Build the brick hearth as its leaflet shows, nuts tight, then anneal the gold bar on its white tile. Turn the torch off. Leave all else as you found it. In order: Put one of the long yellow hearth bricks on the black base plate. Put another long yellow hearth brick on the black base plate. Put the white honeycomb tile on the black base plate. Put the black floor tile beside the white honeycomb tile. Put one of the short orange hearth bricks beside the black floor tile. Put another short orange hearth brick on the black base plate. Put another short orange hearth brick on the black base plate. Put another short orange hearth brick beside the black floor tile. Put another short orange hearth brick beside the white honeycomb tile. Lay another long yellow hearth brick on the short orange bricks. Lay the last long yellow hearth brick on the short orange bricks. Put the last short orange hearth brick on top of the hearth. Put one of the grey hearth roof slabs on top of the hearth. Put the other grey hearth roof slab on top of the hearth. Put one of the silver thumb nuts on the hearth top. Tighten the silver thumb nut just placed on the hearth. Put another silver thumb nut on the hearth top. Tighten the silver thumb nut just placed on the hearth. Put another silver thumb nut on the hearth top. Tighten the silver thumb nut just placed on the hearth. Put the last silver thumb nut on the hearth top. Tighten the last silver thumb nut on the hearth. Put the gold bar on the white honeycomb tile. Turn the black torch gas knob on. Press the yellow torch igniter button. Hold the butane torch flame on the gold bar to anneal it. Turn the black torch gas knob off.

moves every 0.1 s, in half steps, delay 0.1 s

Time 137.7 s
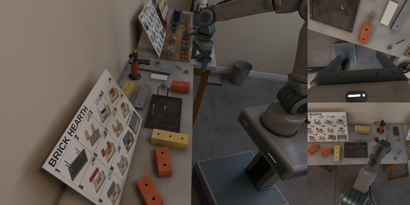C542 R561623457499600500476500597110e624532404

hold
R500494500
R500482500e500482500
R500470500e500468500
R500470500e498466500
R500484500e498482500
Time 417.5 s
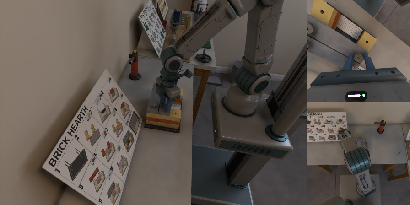C542 R521643399500600500549500413033e585526413

R500500502500384500500
R500500500500380500500
R500500500500380500500
R500500500500378498500
R500500502500378498500
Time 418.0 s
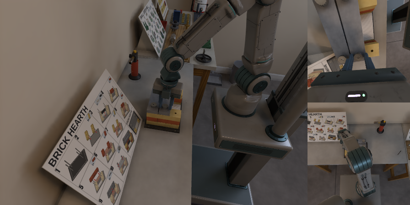C542 R521643399500600500599500485033e585526416

R498500500500380498500
R500500500498380498500
R500500500498380500500
R500500502500378500500
R500500500500380500500
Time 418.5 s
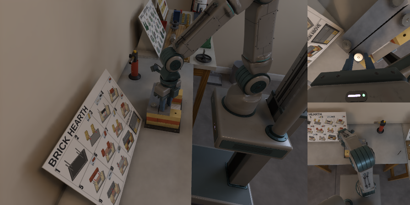C542 R521643399500600500562500578033e584526419

R500500500500380498500
R500500500500380498500
R500500500500378498500e494502521
R500500500500378500500
R500500502500380500500
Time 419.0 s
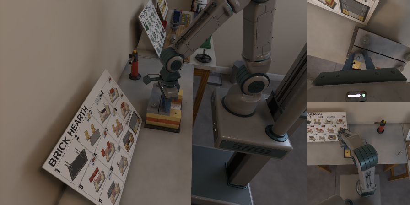C542 R521643399500600500473500596033e583526422

R500500500500380500500
R500500500500380498500
R500500500500380498500
R500500500500380498500
R500500500500378498500
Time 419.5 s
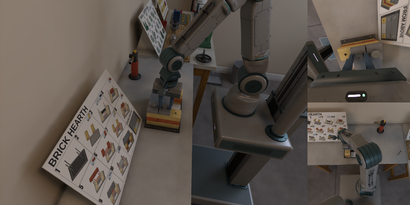C542 R521643399500600500401500515033e582527427

R500500500500378498500
R500500500498380500500
R500500500498380500500
R500500502500388498500e490508532
R500500502500426498500
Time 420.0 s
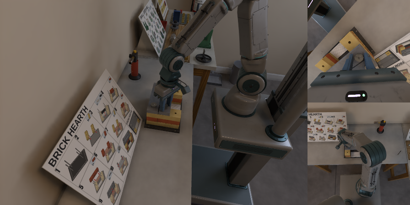C542 R521643399500600500438500422033e580528432

R500500500500470500500
hold
R500500498500500500483
R500502502
R500502502
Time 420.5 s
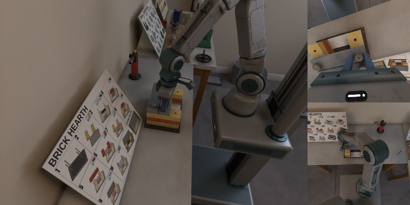C542 R521643399500600500467500406027e579529435

hold
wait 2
R500502502500546500500
R500502502500594500500
R500502502500620502500
R500502502502622502500
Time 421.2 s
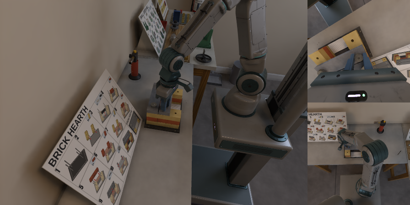C542 R521643399500600500441500419025e580528433

R501502504502622500500
R501500504500624500500
R503500504500624500500
R502500502502622500500
R502500502502622500500
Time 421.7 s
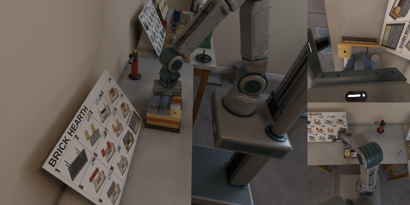C542 R521643399500600499401500511024e582527427

R502500502502622500500
R502500502502622502500
R502500502502620502490
R502500502502622502500
R502500502500622500500
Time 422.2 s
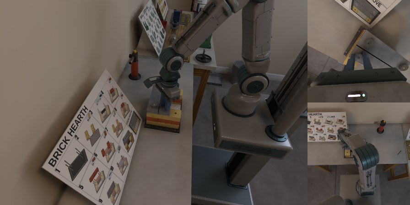C542 R521643399500600500460500591023e583526423

R502500502500622500500
R502500502502620500500
R502500502502622502500
R502500502502622502500
R502498502502622500500
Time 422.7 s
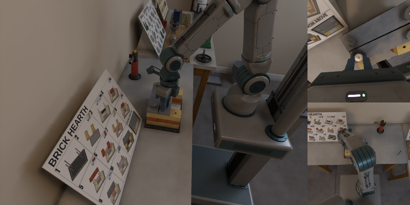C542 R521643399500600500550500587023e584526419

R502498502500620500500
R502498502500620500500
R502498502500622500500
R502498502502622500500
R502498502502622500500
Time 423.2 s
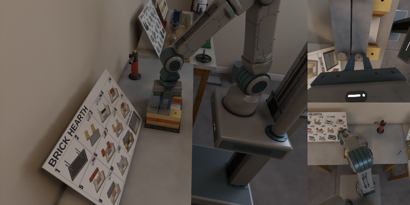C542 R521643399500600500599500489023e585526416

R502498502502622500500
R502498502502614500510
R502498502502574500500
R502498500500532500500
hold
